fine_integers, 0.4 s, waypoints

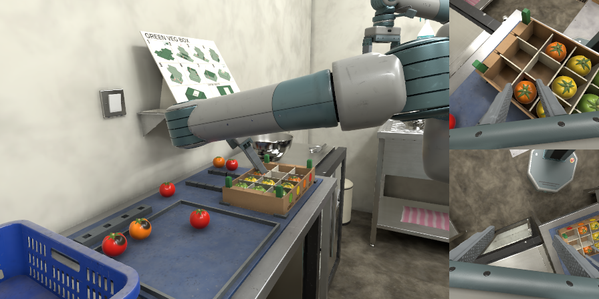R 490 -255 380, 0 0 -100, 0 100 0, 128. L 647 153 79, -13 -50 -85, -97 25 0, 52. Base. Camera -189 709 405, 87 -43 -24, -45 -89 -5
49025,-25524,38019,-13,-31389,4,12800,64737,15274,7941,16350,-21116,4525,5221,0,0,0

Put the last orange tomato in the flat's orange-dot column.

48995,-25475,38041,-12,-31397,12,12800,68425,15572,9927,15777,-24261,2380,5732,9,-7,-1
